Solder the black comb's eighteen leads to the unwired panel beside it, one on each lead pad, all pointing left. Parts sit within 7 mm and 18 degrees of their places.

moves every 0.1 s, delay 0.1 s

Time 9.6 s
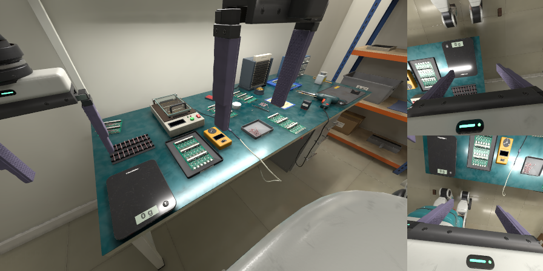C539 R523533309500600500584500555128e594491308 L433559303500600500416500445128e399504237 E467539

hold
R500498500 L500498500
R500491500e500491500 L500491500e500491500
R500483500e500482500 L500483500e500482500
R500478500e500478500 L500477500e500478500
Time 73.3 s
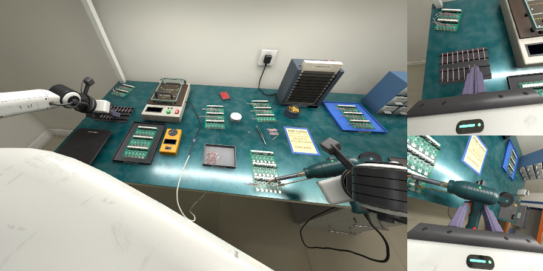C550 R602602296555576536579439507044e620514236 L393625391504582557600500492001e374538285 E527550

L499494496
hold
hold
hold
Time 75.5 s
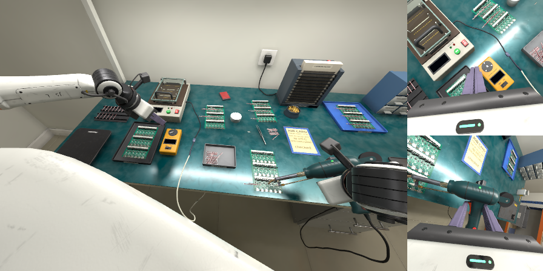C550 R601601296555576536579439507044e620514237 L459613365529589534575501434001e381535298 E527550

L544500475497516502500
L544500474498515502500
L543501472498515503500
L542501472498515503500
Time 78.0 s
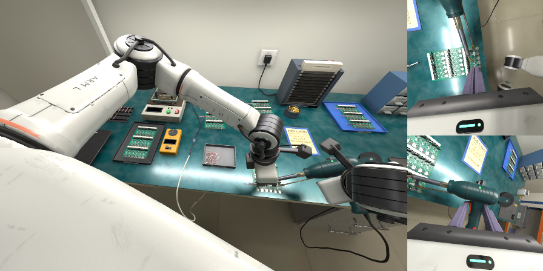C550 R601602296555576536579439507044e620514237 L551624304524597498489500401001e468534330 E527550

R497503501 L502506501
R497505501 L502507501
R497505501 L501506501
R498505500 L501504500
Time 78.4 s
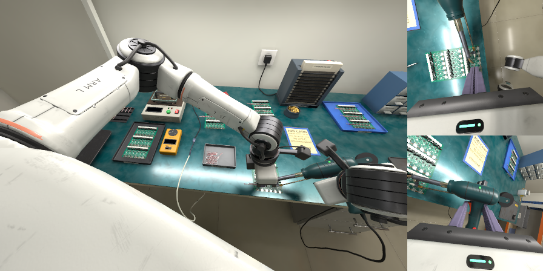C550 R601603296555576536579439507044e619515238 L552626304524597497490500401001e469535330 E527550

R499504500
hold
hold
hold
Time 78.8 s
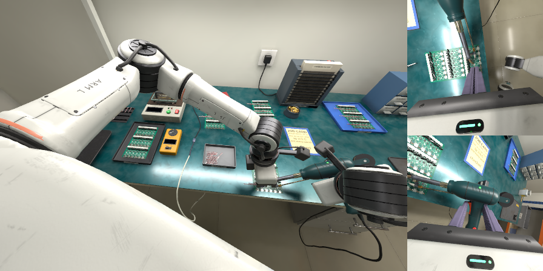C550 R600605296554576536579440507044e619516239 L552627304524597498490500401001e469536330 E527550

hold
hold
hold
hold
hold
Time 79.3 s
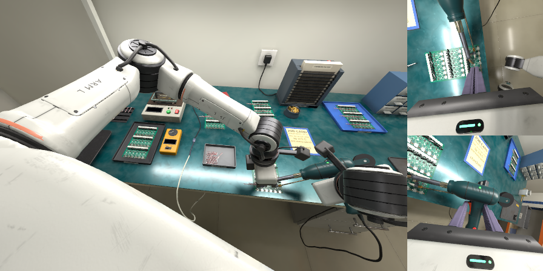C550 R600605296555576536579440507044e619516239 L552627304524597498490500401001e469536330 E527550

hold
hold
hold
hold
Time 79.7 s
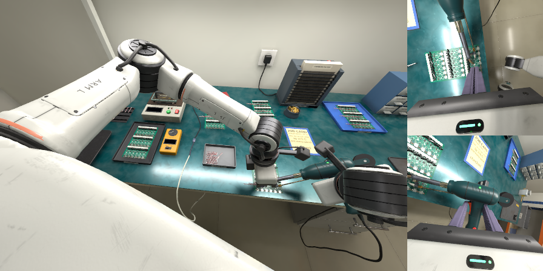C550 R600605296555576536579440507044e619516239 L552627304524597498490500401001e469536330 E527550

hold
R500499500
R503496499
R507491499500500500500
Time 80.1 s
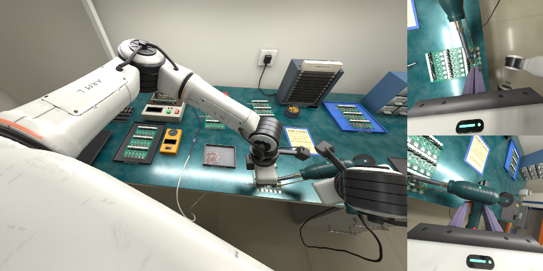C550 R601605296555576536579439507044e619516239 L552627304524597498490500401001e469536330 E527550

R511491498
R513494498e508502484
R509497499e506503489
Re502502497
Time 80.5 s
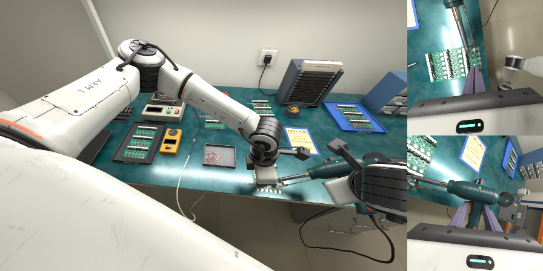C550 R605602296554576535580440507044e622515233 L552627304524597498489500401001e469536330 E527550

hold
hold
hold
hold
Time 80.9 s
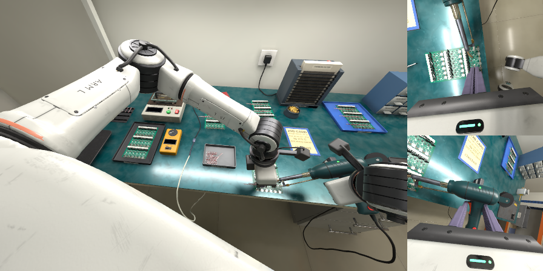C550 R606602296555576536579440507044e622516232 L552627304524597498489500401001e469536330 E527550

hold
hold
hold
hold
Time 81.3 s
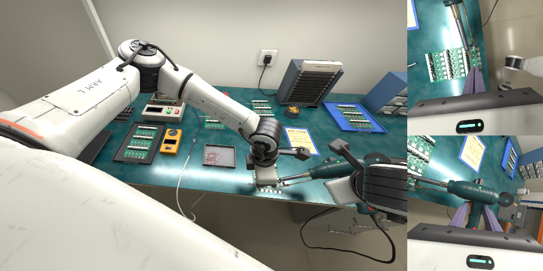C550 R606602296555576536579440507044e622516232 L552627304524597498489500401001e469536330 E527550

hold
R500500500500500500508 L500501500500500500510
L500501500500500500507
hold
R500499500500500500508
hold
R500499500500500500508
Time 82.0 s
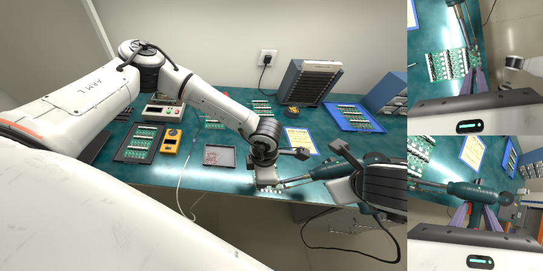C550 R606602296554576535579440507046e622516232 L552627304524597498489500401008e469536330 E527550

L498496499
L496487500
L489478504500499500500
L478472508500497499500
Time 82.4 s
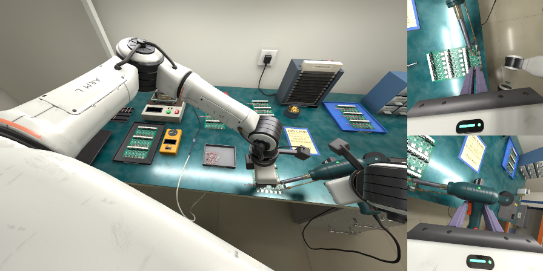C550 R606602296554576535580440507046e622516232 L551625304524597498489500401007e468534330 E527550

L467474516500493498500
L456483528500489498500e446486506
L450492536499487498500e436492503
L449496538499486497500e436497497
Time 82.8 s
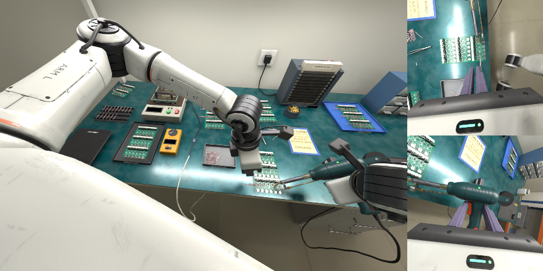C550 R606602296554576535580440507046e622516232 L537614312527596501500501400007e451527333 E527550

L450499539500485497500
L453500538501485497500
L454500536501485497500
L455500535501485498500
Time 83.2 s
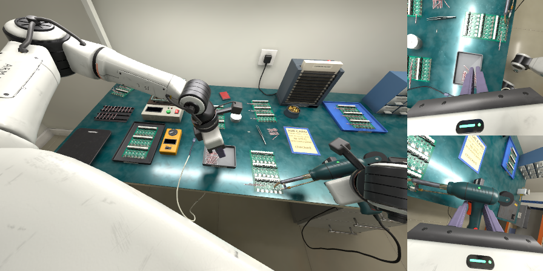C550 R606602296554576535580440507046e622515232 L515613328532595507522500402007e422528330 E527550

L455500534501485498500e455503478
L455500533502485498500e459503476
L455500531502485497500e463506474
L455500530502485497500e464507472
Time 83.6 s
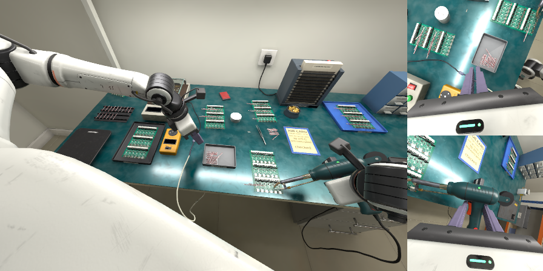C550 R606602296554576535580440507046e622516232 L495613343533593516544500410007e401530320 E527550

L454500529502484498500e468508472
L453500527502484498500e472507471
L453499526502485498500
L453499525503485498500
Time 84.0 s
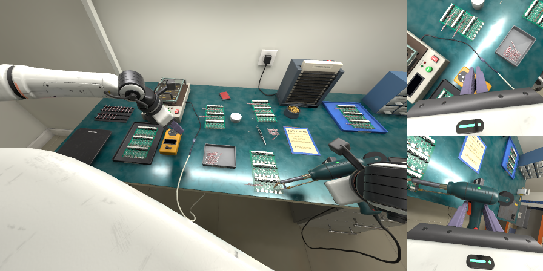C550 R606602296554576535580440507046e622516232 L475613356532591526564500423007e387533307 E527550

L451500524503485498500
L450500524503485498500
L449500523503485498500
L448499521503485499500
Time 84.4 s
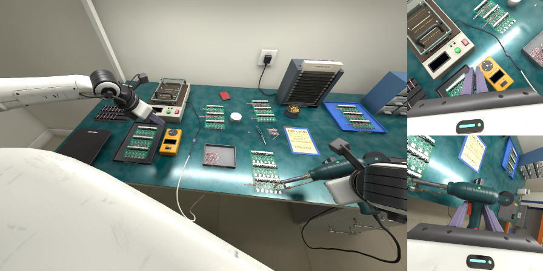C550 R606602296554576535580440507046e622516232 L453613366529588537579500439007e378536294 E527550

L446499520503485499500e490507475
L444500520503485499500e491508478
L443499520504485499500
L440499520504485499500
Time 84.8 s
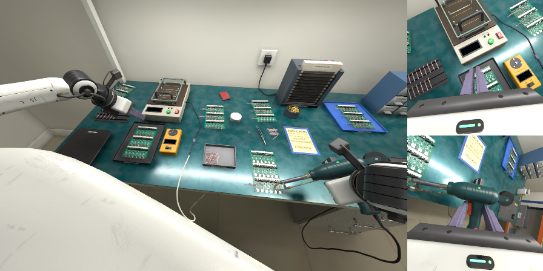C550 R606602296554576535580440507046e622516232 L429612375521586546591500459007e373539283 E527550

L438501520504485499500
L437502521503485500500e498504492
L443506519503487500500
L453513515502491500500
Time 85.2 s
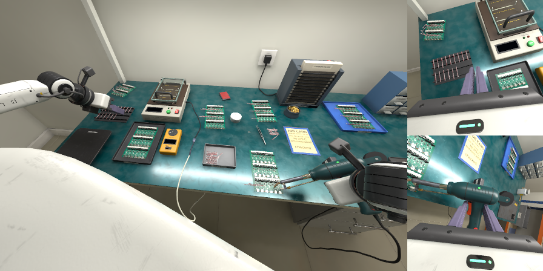C550 R606602296554576535580440507046e622516232 L402613384511583554598500480007e371540278 E527550

L468518509501494501500
L485519504501497501500
L497514501
L500506500
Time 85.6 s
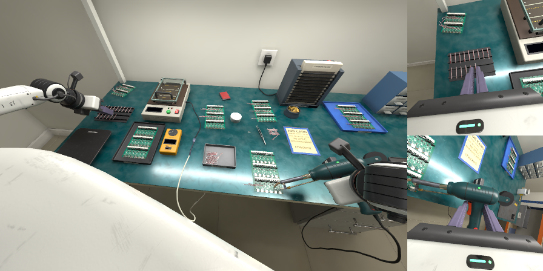C550 R606602296554576535580440507046e622516232 L388620389506582557599500490007e372539280 E527550

L500502500
hold
hold
hold
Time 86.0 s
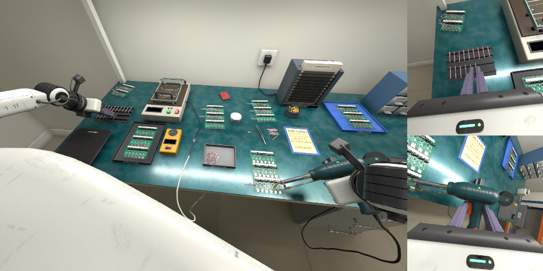C550 R606602296554576535580440507046e622516232 L388621389505582557600500490007e372539281 E527550

R499499500500500500504 L501504503500501500500
L502508506500502499500
R500499500 L502510507
L501509506
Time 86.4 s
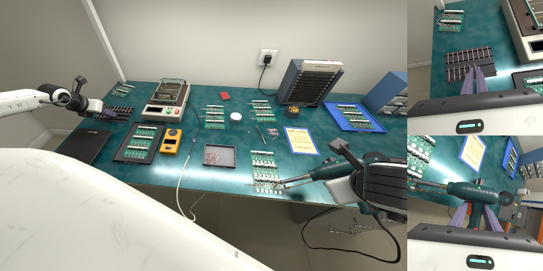C550 R605602296554576535580440508046e622516232 L388624390507582557599500488007e373539283 E527550

R500499500501500500504 L501505504
L500502501500500501500
hold
hold
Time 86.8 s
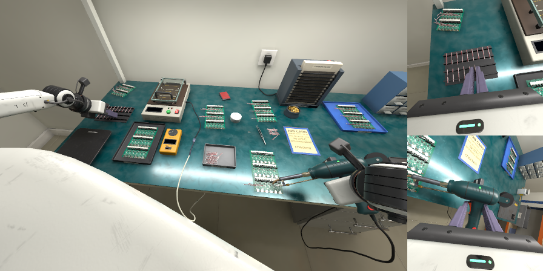C550 R605602296554576536580440507044e622516232 L388626392507582557599500488007e374538286 E527550

hold
L500500500500500500497
hold
hold
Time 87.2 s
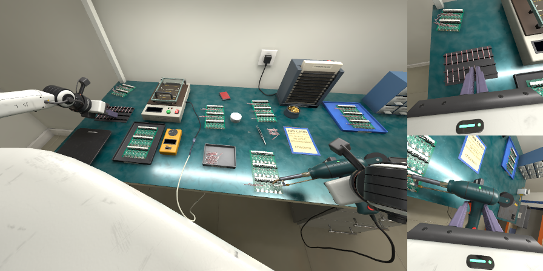C550 R605602296554576536580440507044e622516232 L388626392506582557599500488007e374538286 E527550

hold
L500499499
L499496497
L499493495500500500497
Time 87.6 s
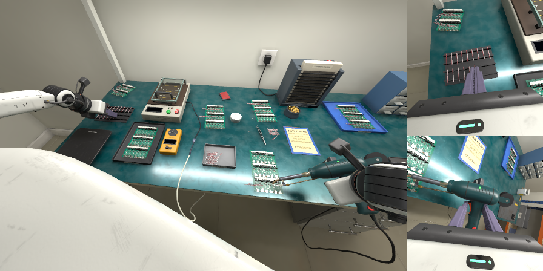C550 R605602296554576536580440507044e622516232 L388625392506582557599500488001e374538286 E527550

L499492494
L499492495
L500496497500500499504
hold
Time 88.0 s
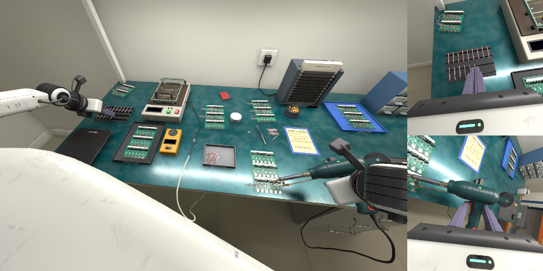C550 R605602296554576536580440507044e622516232 L388622389506582557599500488001e373539282 E527550

L500500500500500500500
hold
hold
hold
L500491500
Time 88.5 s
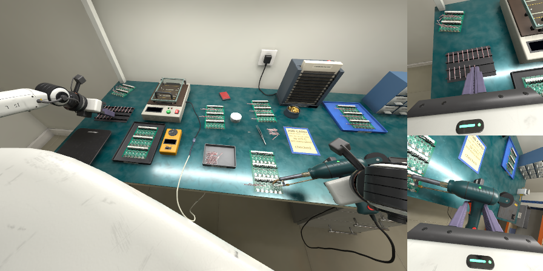C550 R605602296554576536580440507044e622516232 L388622389507582557599500488001e373539282 E527550

L504482499500501500500
L518479494499505500500
L534482488498509500500
L550488484497512501500
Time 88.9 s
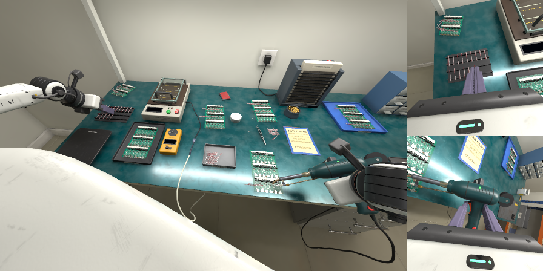C550 R606602296554576536580440507044e622516232 L392616388509582556599500485001e372539279 E527550

L559494481496514501500e502501505
L561498480496515501500e503501509
L560500480497515501500e504498512
L558501479496515501500e506496517
